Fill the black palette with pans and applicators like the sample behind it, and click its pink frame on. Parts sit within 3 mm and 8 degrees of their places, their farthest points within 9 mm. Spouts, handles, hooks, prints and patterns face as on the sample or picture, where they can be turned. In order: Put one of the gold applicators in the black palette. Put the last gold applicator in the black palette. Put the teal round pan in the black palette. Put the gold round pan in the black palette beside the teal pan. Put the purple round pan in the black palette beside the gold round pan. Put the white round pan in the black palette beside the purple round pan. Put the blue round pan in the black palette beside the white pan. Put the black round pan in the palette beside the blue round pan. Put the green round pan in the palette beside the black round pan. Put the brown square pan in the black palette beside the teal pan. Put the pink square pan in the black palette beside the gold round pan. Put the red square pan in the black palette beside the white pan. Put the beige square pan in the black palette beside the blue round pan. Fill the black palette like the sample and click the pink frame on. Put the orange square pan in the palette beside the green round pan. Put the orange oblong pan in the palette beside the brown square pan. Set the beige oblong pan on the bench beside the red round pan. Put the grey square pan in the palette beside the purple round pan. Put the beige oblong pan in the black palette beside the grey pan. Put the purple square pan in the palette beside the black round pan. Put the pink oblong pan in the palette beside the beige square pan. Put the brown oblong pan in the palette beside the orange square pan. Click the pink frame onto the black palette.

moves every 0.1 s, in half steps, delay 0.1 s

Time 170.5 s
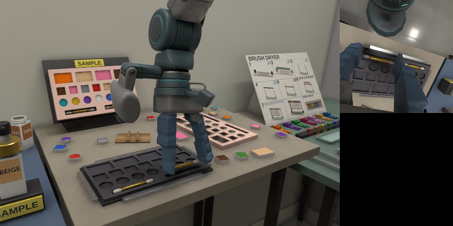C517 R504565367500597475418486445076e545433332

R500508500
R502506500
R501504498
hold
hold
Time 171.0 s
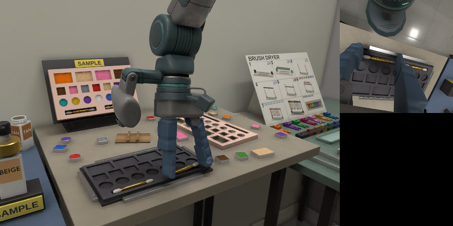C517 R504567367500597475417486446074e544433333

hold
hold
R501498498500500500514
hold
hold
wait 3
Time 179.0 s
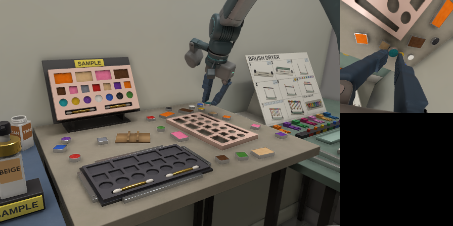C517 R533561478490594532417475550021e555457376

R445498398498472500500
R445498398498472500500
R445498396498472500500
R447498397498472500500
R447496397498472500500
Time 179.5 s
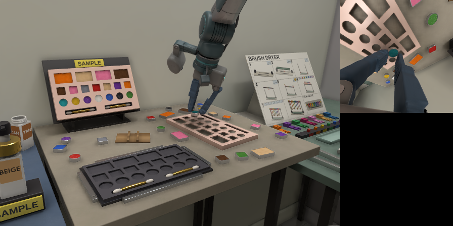C517 R519561453483594528407475528021e552445361

R445496398498472500500
R445498396498472500500
R445498398498472500500
R445498398498470500500
R445498398498470500500
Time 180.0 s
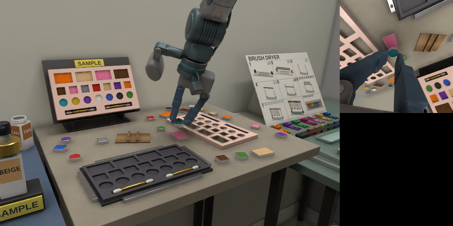C517 R505561427477595523403475505021e549438347

R445498398500472502500
R445496398500472502500
R445496398498472500500
R445498398498472500500
R445498398498472500500
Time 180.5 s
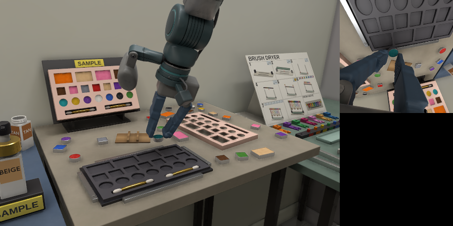C517 R492561401472595516405476481021e548433335

R445496398498472500500
R445498398498470500500
R443504398499470502500
R445510400499472502500
R453510415498476500500
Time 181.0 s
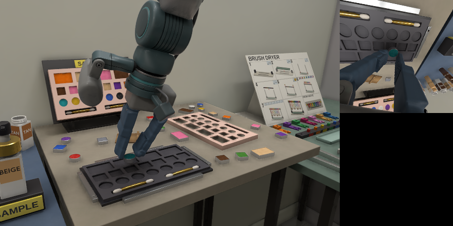C517 R478562376469595509413476458021e546431326

R463508431498482500500
R474506453498488500500
R485504471499492502500
R493502487
hold
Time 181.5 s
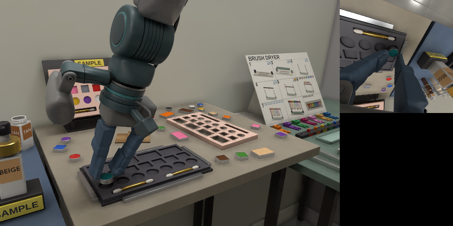C517 R470564362468595505419475447021e543431322

hold
hold
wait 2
R500502500
R500506502
R500510502
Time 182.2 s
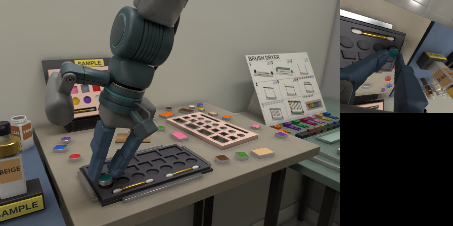C517 R470565362468595504419475447021e542432323

R502508500
R501506498
R501504498
R502502500
hold
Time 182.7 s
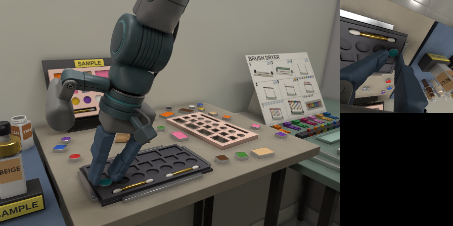C517 R470567363468595504419475447021e540432324

hold
R502498500500498500510
R502498500500498500504
hold
hold
hold
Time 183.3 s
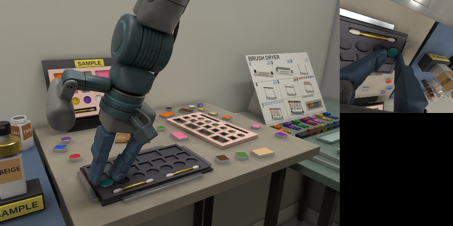C517 R470567363468595504419475447025e540432324

R500492498
R502484500500502500505
R507474511500506500500
R515468529498510499500
R526472560496520499500
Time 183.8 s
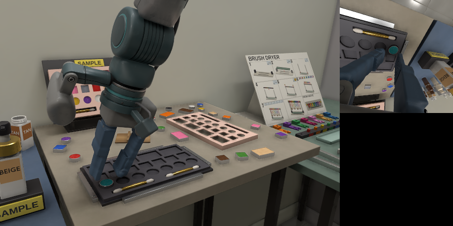C517 R471564364468595505418475449029e542432323

R539482585493528497500
R546492598491532496500
R548496600491534496500
R548498600491536498500
R548498600491534498500
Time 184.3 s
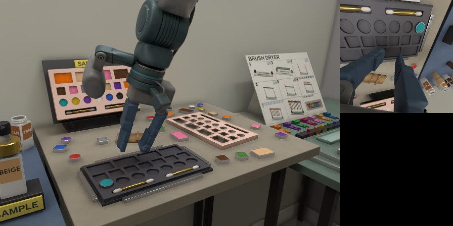C517 R481561386472596505407474473029e544433330

R546498600493534497500
R546498598493534497500
R546498598491534498500
R546498600492534500500
R546498600492534500500
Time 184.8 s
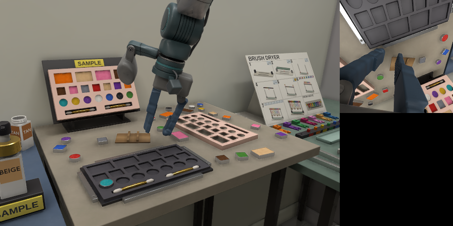C517 R492561412474597505403474504029e545437343

R545496596492534502500
R543496597492534502500
R543498597492534502500
R544498599492534502500
R546498598495534503500
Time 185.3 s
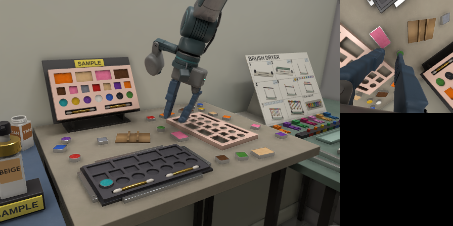C517 R503561438474597504410475535029e547444358

R546496598495534503500
R545496596493534504500
R546498598493534506500
R546500598495534505500
R546506598495534505500
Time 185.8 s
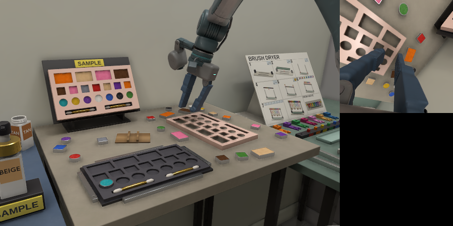C517 R515561464472596505425475562029e551456374

R543512595495534505500
R538514581496530507500
R529510563499522504500
R520504541501514504500
R512502524500510502500
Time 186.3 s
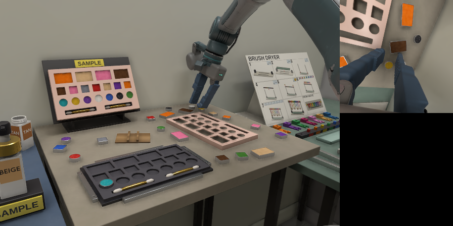C517 R524564485470595508444476579029e556472388

R507500511
hold
hold
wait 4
R499496496
hold
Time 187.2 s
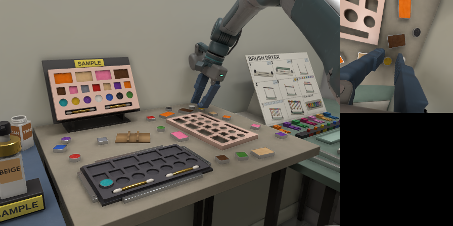C517 R525565487469595509447475581029e556475391

hold
hold
R505504497
R507512496
R507516496
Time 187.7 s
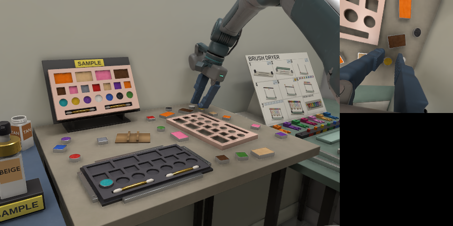C517 R526566487469595509447475581029e556475391

R503512497
R501508498
R501504498
hold
hold
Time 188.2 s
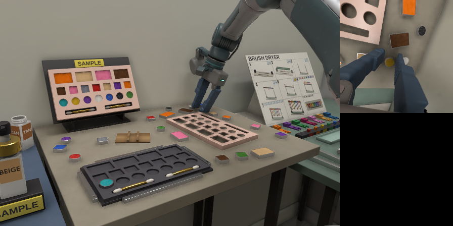C517 R526569487469595509447475581029e557476391

R501496496500500500489
hold
hold
hold
R500498498500500500497
R500498498
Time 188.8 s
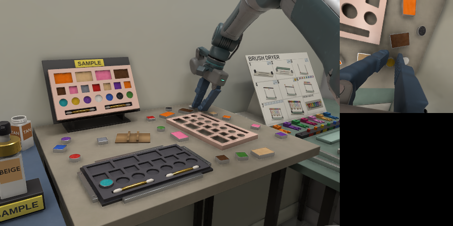C517 R526569487469595509447475581019e557476391

hold
hold
R500496498
R501494498
hold
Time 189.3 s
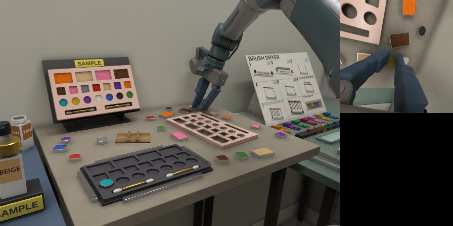C517 R526569487470595509447476581018e557476391

R501494496
hold
hold
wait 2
R501496498500500500512
hold
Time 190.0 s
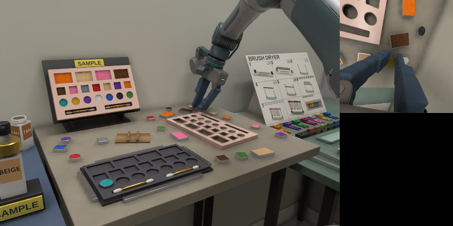C517 R526568487469595509447475581017e557476391

hold
hold
R499496496
R499490496
R500484498
R501480498
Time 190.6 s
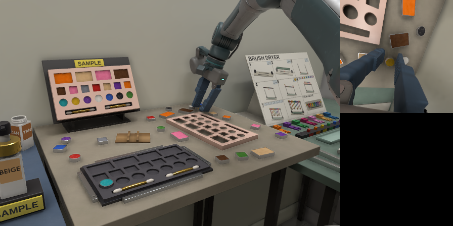C517 R526568487469595508447476581029e557476391

R501484498502500501500
R501488498
hold
R500496498
hold
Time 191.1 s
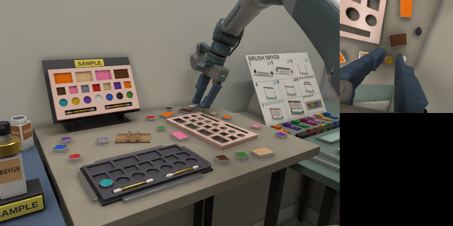C517 R526565487469595509447474581029e557474390

R500500498
R501506498
R501512498
R501514498
R500512498
hold
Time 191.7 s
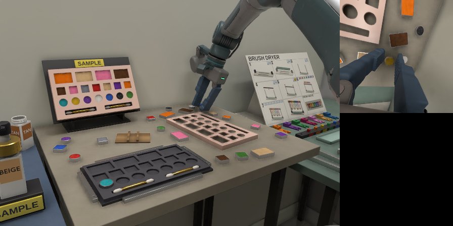C517 R526568487469595509447474581029e557475391

R499502496
R501498496500500500489
hold
hold
hold
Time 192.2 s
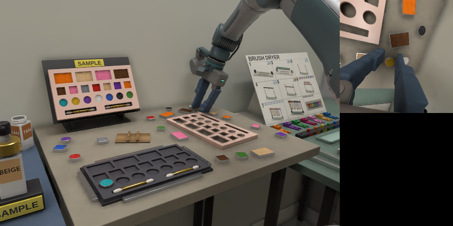C517 R526569487469595509447475581029e557476391

R501498498500500500496
hold
hold
R499490496
R499480494
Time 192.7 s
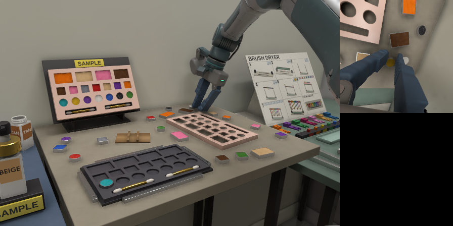C517 R526569487469595509447475581021e557476391

R494470483500496500500
R489466463500488500500
R476466432500476500500
R467468403500466500500
R461480386500462500500
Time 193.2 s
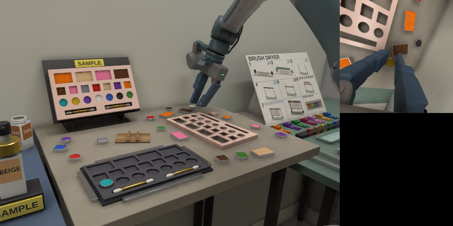C517 R523563478468595506438474574021e556469387

R460490384500460500500
R459498386498460499500
R461498386498460499500
R461498386498460500500
R461496386498458500500
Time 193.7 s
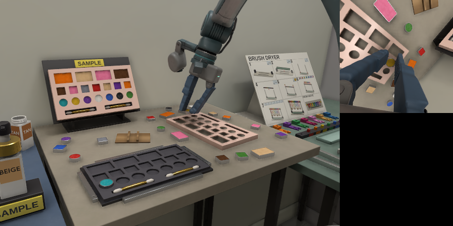C517 R513561450469595495416475549021e552454372

R459496386498458500500
R459498386498460500500
R459498386498460500500
R461498386498460500500
R461498386498460500500
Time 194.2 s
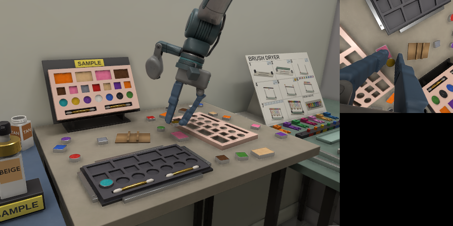C517 R503561421472595484405475516021e548445359

R461498386500460500500
R459496386500460500500
R459496386498460500500
R459498386498460500500
R461498386498460500500
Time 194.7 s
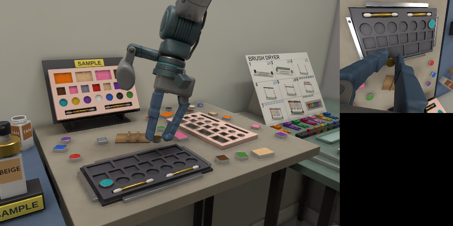C517 R492561393480595475405475482021e543439346

R461502386498460500500
R462506390498462500500
R465510405498468500500
R472508424498474500500
R482506449499482502500
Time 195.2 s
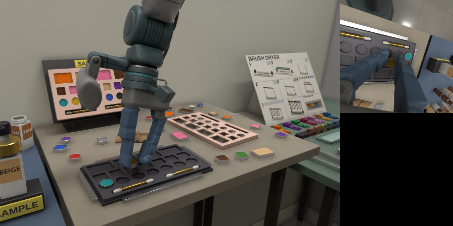C517 R483563367489595470415475453021e539436336

R488504468499488502500
R496502484
hold
hold
hold
hold
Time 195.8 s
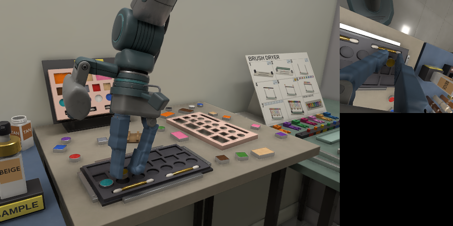C517 R481564361490594468419474447021e537436334

hold
R502498500
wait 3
R502504500
R502508500
R502510500
R502508500
R502506500
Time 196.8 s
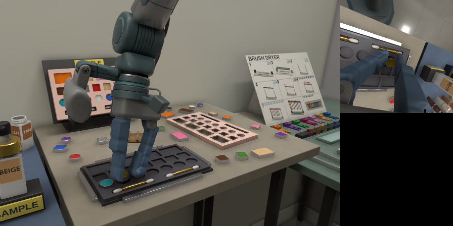C517 R481566361490594468419474447021e536437335

R500504498
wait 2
R502498500
hold
R502498500500500500510
R501498498500500500504
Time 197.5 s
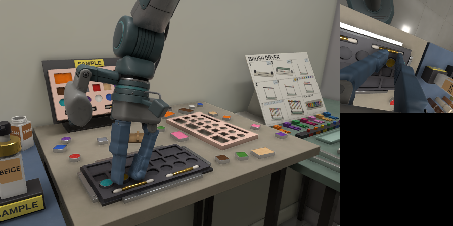C517 R481567361490594468419474447021e535437336

hold
hold
R500496500
R500490500
R500484500500500500504
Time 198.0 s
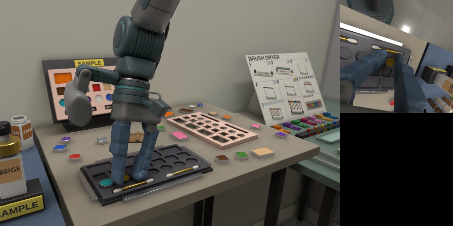C517 R481567361490594468419474447025e535437336

R492474508502500501500
R478468522505502503500
R456474547510504506500
R436486569514504509500
R425496582515504511500
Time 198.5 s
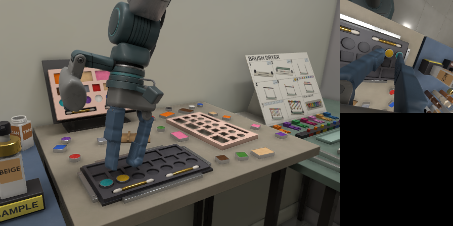C517 R476561366488595472419474447029e536436335

R425498582515506511500
R425498582517506510500
R424496580517506512500
R424498580517504512500
R425500582517506512500
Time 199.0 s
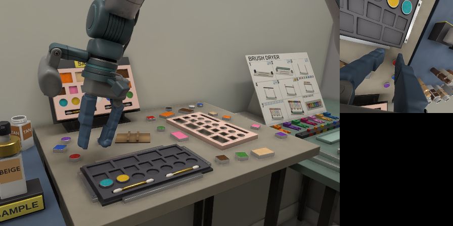C517 R457561387479597485419474447029e527443343

R425506582519506510500
R426512579519506510500
R436514569516504508500
R449510555512504507500
R466506537510502506500
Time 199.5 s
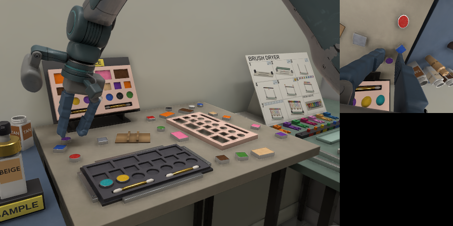C517 R438564407471596499419475447029e517453351

R480504521507502504500
R492500508
hold
R500498500
hold
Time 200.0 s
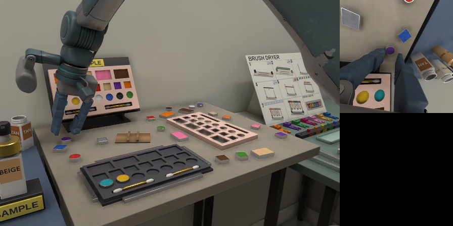C517 R433565412469595504419475447029e515456353

hold
R502502500
R503506503
R503510505
R501508506
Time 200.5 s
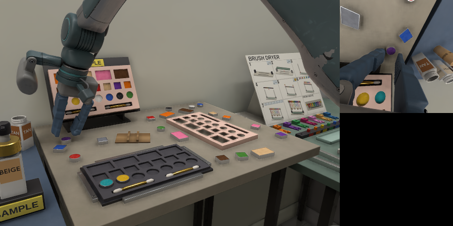C517 R433566413468595504419475447029e514457354

R500508502
R502508500
R501506498
R501502498
R501500498
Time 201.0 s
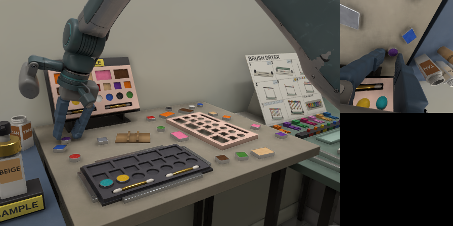C517 R433569414468595504419475447029e514458355

R501500498500500500489
hold
hold
hold
hold
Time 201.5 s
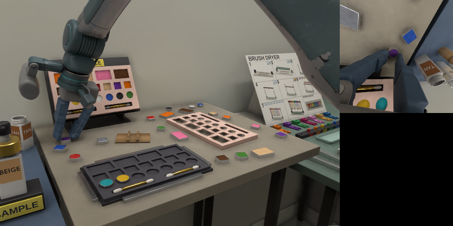C517 R433569414468595504419475447021e513458355

R501496498500500502495
hold
R502496500500500500500
hold
hold
